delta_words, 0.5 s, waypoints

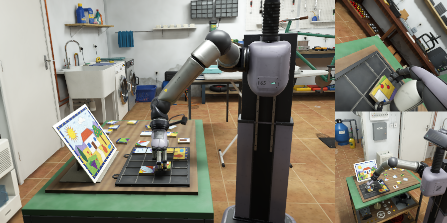R -30 421 851, 0 100 -1, -8 -1 -100, 46, tips 13 9 105, 20 67 106, 6 67 105, -8 36 47. Base. Camera 1266, -1 27 96, 100 4 0

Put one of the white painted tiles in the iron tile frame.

R down 13 tipaway 0 close 14t501512499i500494499m500494499r500500500 B500500500
